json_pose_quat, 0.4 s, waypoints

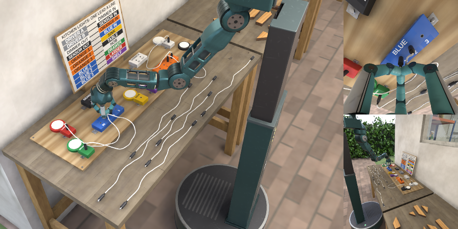R 542 232 71, -3 5 -100, -100 -3 3, 0, tips 0 -5 136, 6 3 136, -6 3 136. Base. Camera -243 1250 1346, 29 -64 -71, -91 -42 1
{"arm": {"position": [0.542, 0.232, 0.071], "rotation": [0.006, -0.718, 0.696, 0.030], "gripper": 0.000, "thumb": [0.000, -0.005, 0.136], "index": [0.006, 0.003, 0.136], "middle": [-0.006, 0.003, 0.136]}, "base": [0.000, 0.000, 0.000]}

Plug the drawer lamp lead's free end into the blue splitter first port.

{"arm": {"position": [0.543, 0.228, 0.059], "rotation": [-0.002, -0.718, 0.696, 0.002], "gripper": 0.030, "thumb": [0.000, 0.017, 0.114], "index": [-0.024, -0.014, 0.099], "middle": [0.023, -0.014, 0.100]}}
